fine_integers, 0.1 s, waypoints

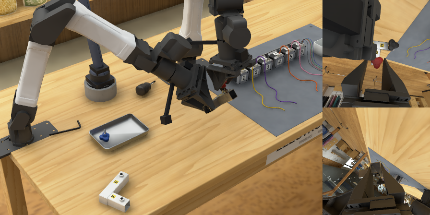R 352 134 96, 41 70 -58, -69 -18 -70, 25. L 345 182 155, 24 5 -97, -16 99 2, 40. Camera 1216 -700 986, -63 49 -60, 60 80 2
35240,13388,9581,-18925,11105,11,2460,34524,18227,15476,-2350,28891,522,4020

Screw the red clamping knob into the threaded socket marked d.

35289,13340,9579,-18938,11147,28,1552,34654,18193,15510,-10354,26167,-5502,4020
